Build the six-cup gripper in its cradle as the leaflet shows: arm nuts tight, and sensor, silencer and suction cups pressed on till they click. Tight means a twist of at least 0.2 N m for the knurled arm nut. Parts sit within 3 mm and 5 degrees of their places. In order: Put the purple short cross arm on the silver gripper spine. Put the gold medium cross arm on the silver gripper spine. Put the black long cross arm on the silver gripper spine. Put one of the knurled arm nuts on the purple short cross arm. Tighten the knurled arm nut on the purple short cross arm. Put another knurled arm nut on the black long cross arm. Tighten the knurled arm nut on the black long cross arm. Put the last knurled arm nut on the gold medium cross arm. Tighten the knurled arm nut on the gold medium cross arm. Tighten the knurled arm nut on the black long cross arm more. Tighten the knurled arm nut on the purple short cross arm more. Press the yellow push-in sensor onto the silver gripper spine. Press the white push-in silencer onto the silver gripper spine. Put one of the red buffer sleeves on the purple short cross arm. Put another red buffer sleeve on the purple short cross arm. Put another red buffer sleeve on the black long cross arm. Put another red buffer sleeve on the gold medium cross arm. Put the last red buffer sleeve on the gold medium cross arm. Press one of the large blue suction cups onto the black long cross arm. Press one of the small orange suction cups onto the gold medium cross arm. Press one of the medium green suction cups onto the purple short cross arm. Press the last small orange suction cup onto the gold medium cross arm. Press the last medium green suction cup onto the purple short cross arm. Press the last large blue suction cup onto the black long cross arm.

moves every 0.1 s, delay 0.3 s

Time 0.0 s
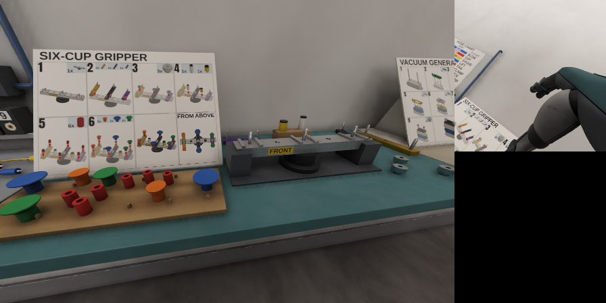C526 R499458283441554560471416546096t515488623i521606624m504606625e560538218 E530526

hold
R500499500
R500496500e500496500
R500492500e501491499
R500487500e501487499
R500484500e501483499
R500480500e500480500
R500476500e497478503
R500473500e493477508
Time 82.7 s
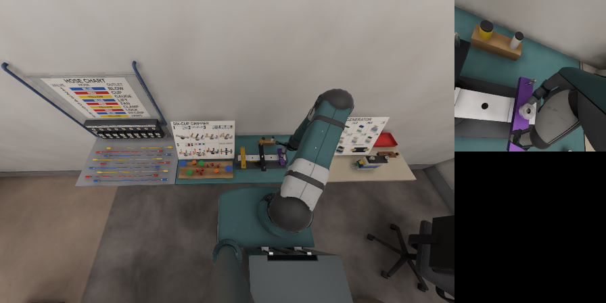C561 R591728367483593469545536582031t515516625i515581625m506543574e579584337 E500562

R503501484500502500500i500493500
R500501482499502500500i501492500
R494500485i501492500
R488500492500499500500i501496500
R487500499500497500500i500501500
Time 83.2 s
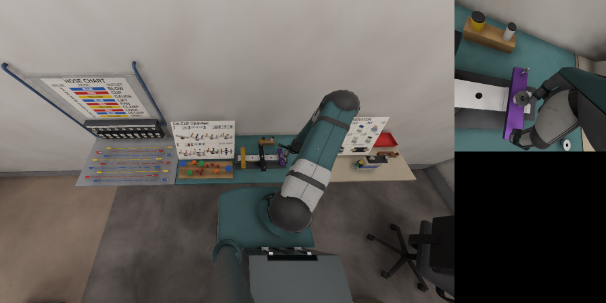C561 R593729361482593470548536580030t515515625i515578625m506543574e582583335 E500562

R488500504500496500500i500503500
R490500507500497500500
R491500509500497500500
R493500511500497500500i500504500
R496501513500498500500i499505500
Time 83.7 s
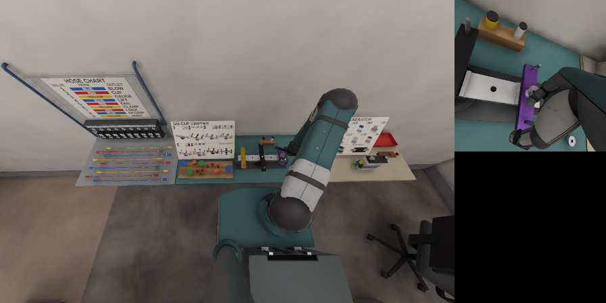C561 R587729360483593469545536582028t515516625i515574625m506543574e579583337 E500562

R499500516500498500500i499506501
R502500517i499508501
R506500513500500500500
R511500506500502500500i500500499
R512500499500503500500i500498500
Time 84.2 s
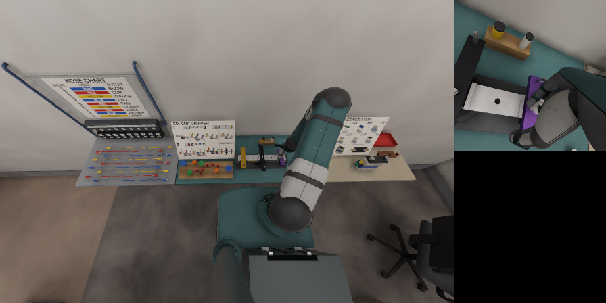C561 R586729367484593468541536584030t515516625i515579626m506543574e576584339 E500562

R510500494500503500500i500497500
R508500493500502500500
R508501492500502500500
R507501489500503500500i500496500
R505501487500503500500i500495500
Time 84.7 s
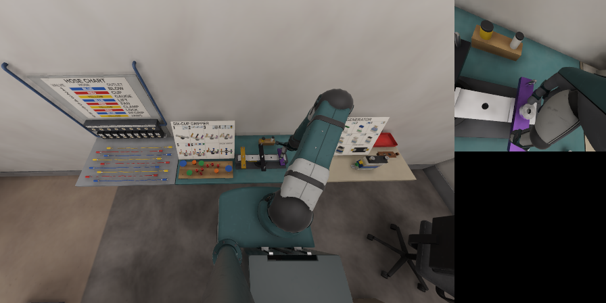C561 R591729367483593469545536582031t515515625i515581626m506543574e579584337 E500562

R502501484499502500500i500493499
R500500482499502500500i500492499
R495500484i501491499
R488500491500499500500
R486500499500497500500i500501500
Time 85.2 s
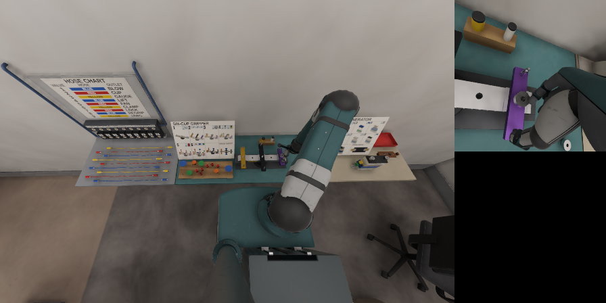C561 R593729361482593470548536580030t515515625i514579625m506543574e582583335 E500562

R487500504499496500500i500503501
R490500507500496500500
R492500509500497500500
R494501511500498500500i500504500
R496501513500498500500
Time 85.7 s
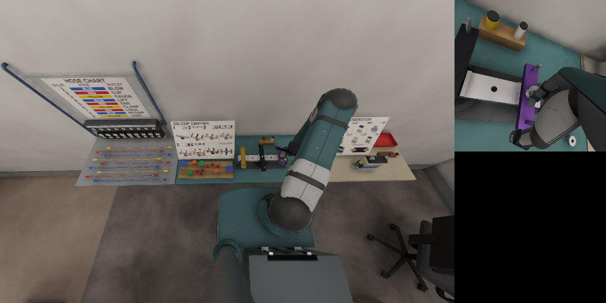C561 R587729360483593469544536582028t515516625i515575625m506543574e579583337 E500562

R499500515500498500500i499505500
R502500516i499507500
R506500512i499504500
R510500505500502500500i500499500
R512500499500503500500
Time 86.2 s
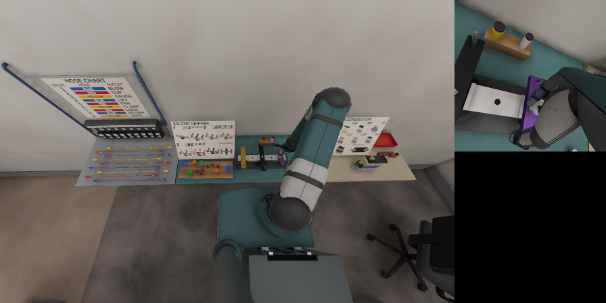C561 R586729367484593468542536584030t515516625i515579625m506543574e576584339 E500562

R510500495500503500500
R508500493500502500500
R508500491500502500500
R507500489500503500500i499496500
R506501487
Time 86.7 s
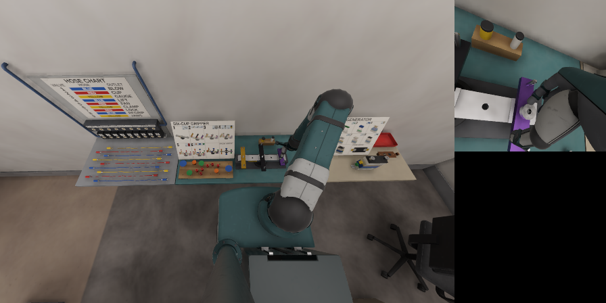C561 R591729367483593469545536582031t515516625i515581625m506543574e579585337 E500562

R503501484499502500500i500493500
R500501482499502500500i501492500
R495500485i501492500
R488500491500499500500i501494500
R486500498500497500500i500501500
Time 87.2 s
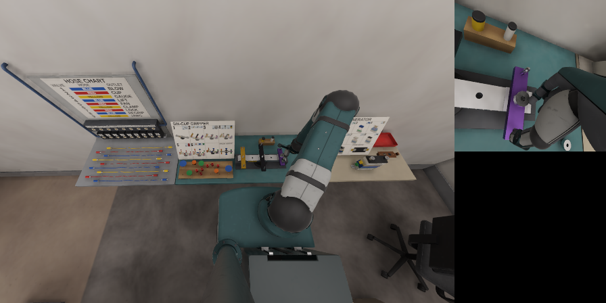C561 R593729361482593469548536580030t515515625i514579626m506543574e582584335 E500562

R487500504500496500500
R491500505i500503500
hold
Ri500504500
hold
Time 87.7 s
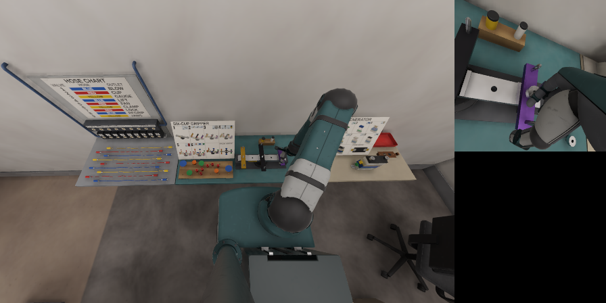C561 R587729360483593469545535582028t515515625i515575625m506543574e579583337 E500562

Ri500505500
R498500503500499500500i500506500
R495501507500498500500
R495501510500497500500
R497501512i499506500
R500500515500498500500i499507501
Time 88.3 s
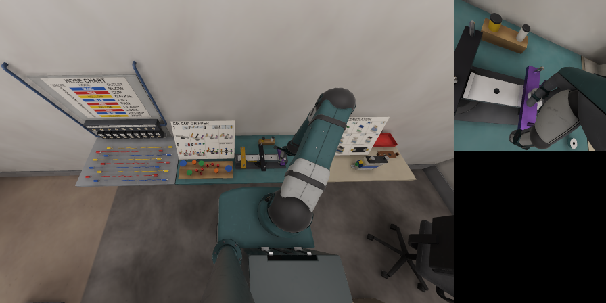C561 R586729362483594469544535583029t515516625i515575625m506543574e578583338 E500562

R502500517
R506500513i499507500
R511501505500502500500i500500499
R512500499500503500500i500496500
R510500495500503500500
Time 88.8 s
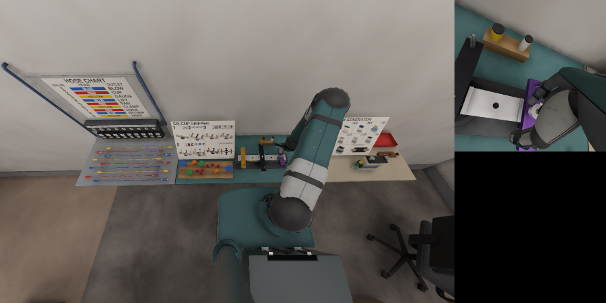C561 R587729368484593468541535584032t515516625i515582626m506543574e576584339 E500562

R508500493500502500500
R507500492500502500500i500497500
R507500490500503500500i500495500
R506501487499503501500i500494499
R503501484499502501500i500493499
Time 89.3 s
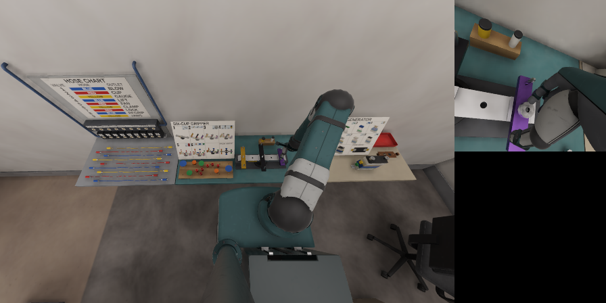C561 R592729367483594469545535582032t515515625i515582626m506543574e580585337 E500562

R499501482499502500500i500492499
R494500484500501500500i501492500
R488500491500498500500i501494500
R486500499500497500500i500501500
R488500504500497500500i500503500
